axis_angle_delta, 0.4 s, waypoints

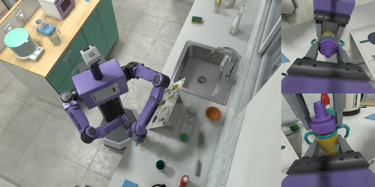R 465 91 40, 93 30 -21, 31 -95 0, 60. L 468 92 105, 0 0 -100, -25 97 0, 58. Base. Camera 940 -27 1735, -43 15 -89, 44 89 -6

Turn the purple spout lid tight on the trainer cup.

right position: 0.0 -0.1 0.0; rotation: 0.83 -0.35 -0.44 0.1; gripper: 5.0
left position: 0.0 0.0 -0.1; rotation: 0.00 0.01 -1.00 5.8; gripper: 7.3
base: 0.0 0.0 0.0
